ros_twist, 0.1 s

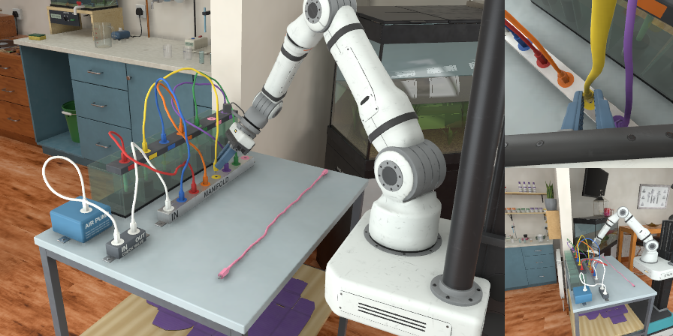R 674 -130 73, 45 46 -77, 71 -71 0, 13. Camera -60 984 671, 44 -79 -42, -87 -50 2

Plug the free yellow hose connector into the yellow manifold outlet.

twist: {linear: {x: -0.001, y: -0.001, z: -0.022}, angular: {x: 0.01, y: -0.03, z: -0.02}}
gripper: {position: 0.000}
